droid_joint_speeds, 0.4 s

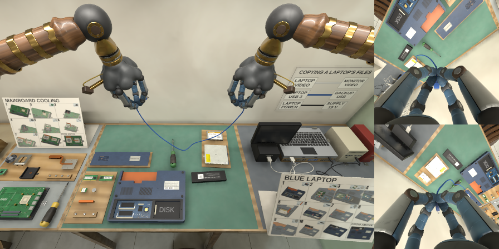R joints 56 99 -79 118 100 -86 -27, 623 -202 439, 12 12 -99, -1 99 12, 6, tips 0 -12 175, 9 0 174, 3 14 177, -13 -3 176. L joints 54 93 -75 118 96 -92 -25, 622 195 440, 13 -12 -98, 1 99 -12, 7, tips 0 13 179, 13 0 179, 0 -13 179, -13 0 179. Torso joints 439. Base. Camera 117 0 863, 68 0 -73, 0 -100 0

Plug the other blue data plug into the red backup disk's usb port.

[0.00, 0.00, 0.00, 0.00, 0.00, 0.00, 0.00, 1.00, 0.000, 0.000, 0.000, 0.000, 0.000, 0.000, 0.000, 0.000, 0.000, 0.000, 0.000, 0.000, 0.00, 0.00, 0.00, 0.00, 0.00, 0.00, 0.00, 1.00, 0.000, 0.000, 0.000, 0.000, 0.000, 0.000, 0.000, 0.000, 0.000, 0.000, 0.000, 0.000, 0.000, 0.001, -0.011, -0.007]
